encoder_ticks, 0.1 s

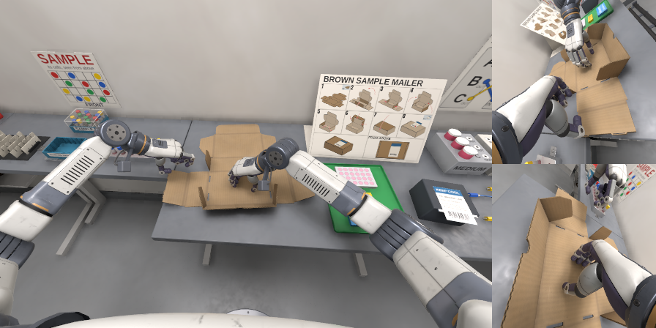R joints 44 18 -59 86 59 -62 -23, 525 36 18, 1 1 -100, 30 95 1, 52, tips 15 13 124, 21 80 126, 4 80 126, -12 81 121, -28 83 109. L joints 31 49 -31 92 88 -68 -51, 539 252 75, 5 -10 -99, -37 92 -11, 28, tips 16 -17 107, 16 -76 107, 6 -44 74, -10 -40 66, -21 -39 59. Torso joints 713. Base. Head 3 50. Camera 122 5 620, 64 4 -77, 6 -100 0
2547,2255,1381,3030,2722,1341,1791,52,15,13,124,21,80,126,4,80,126,-12,81,121,-28,83,109,2404,2606,1693,3094,3051,1279,1467,28,16,-17,107,16,-76,107,6,-44,74,-10,-40,66,-21,-39,59,713,0,0,2048,2087,2620

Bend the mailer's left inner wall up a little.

2539,2253,1378,3014,2723,1351,1778,37,14,18,124,21,80,126,5,80,126,-12,81,121,-28,83,109,2540,2504,1629,2973,3009,1198,1417,17,16,-27,105,17,-67,105,6,-44,71,-10,-40,63,-21,-39,57,712,0,0,2048,2088,2620
